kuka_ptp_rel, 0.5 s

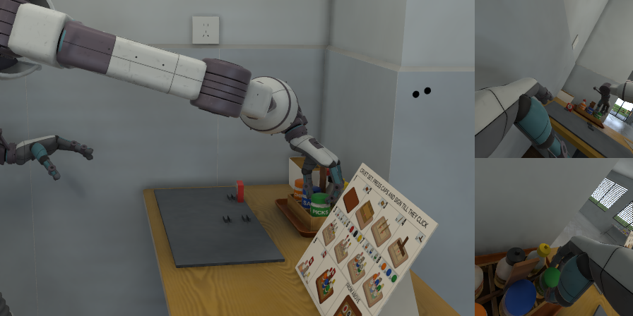R joints 84 48 -86 75 44 -90 115, 786 -496 102, 0 -2 -100, 14 -99 2, 45, tips 21 24 153, 33 90 155, 9 89 154. L joints -27 32 -6 133 84 -8 -4, 371 115 134, 35 -85 -38, -92 -25 -29, 119, tips 21 14 152, 30 -130 154, 6 -130 154. Torso joints 533. Base. Camera -662 -1641 672, 68 69 -25, 72 -69 2

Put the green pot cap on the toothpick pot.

R: PTP_REL {A1 -0.37, A2 -0.06, A3 0.19, A4 -0.36, A5 0.10, A6 0.56, A7 -0.07}
R: GRIP(28.7)
R: SET_thumb({thumb_x 1.6, thumb_y 19.6, thumb_z -7.4})
R: SET_index({index_x 0.0, index_y -9.3, index_z -2.3})
R: SET_middle({middle_x -0.9, middle_y -8.7, middle_z -3.5})
L: PTP_REL {A1 0.02, A2 -0.12, A3 0.04, A4 0.02, A5 -0.24, A6 -0.12, A7 0.18}
